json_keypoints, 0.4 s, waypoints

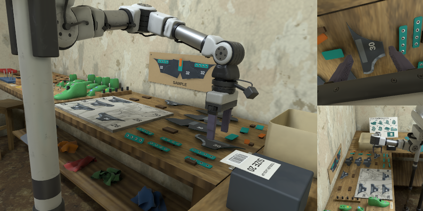R 532 -350 52, 0 0 -100, -99 12 0, 81. Base. Camera -103 -539 280, 82 52 -24, 54 -84 6
{"arm": {"points": [532.0, -350.4, 172.0, 581.6, -355.9, 51.8, 481.5, -344.0, 52.2]}, "base": [0.0, 0.0, 0.000]}

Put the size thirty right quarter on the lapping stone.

{"arm": {"points": [531.7, -341.7, 138.4, 581.6, -347.9, 18.3, 481.6, -335.9, 18.4]}, "base": [0.1, 0.0, 0.000]}
